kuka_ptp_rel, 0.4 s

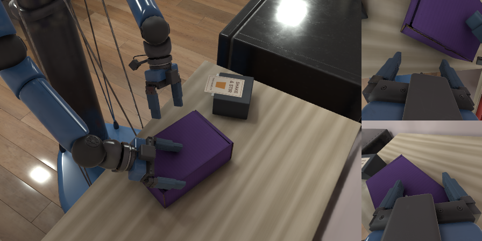R joints 0 0 75 68 -49 -81, 538 -57 97, 56 70 -44, 75 -65 -9, 94. L joints -25 -22 110 4 -58 35, 369 67 82, 43 -26 -87, 11 -93 34, 94. Torso joints 832. Base. Camera 896 -380 857, -46 44 -77, 71 71 -2

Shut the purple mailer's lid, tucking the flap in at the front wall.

R: PTP_REL {A1 -0.21, A2 -0.75, A3 -1.41, A4 5.76, A5 2.55, A6 -9.28}
L: PTP_REL {A1 -7.09, A2 -3.74, A3 1.75, A4 -21.47, A5 0.74, A6 -4.49}
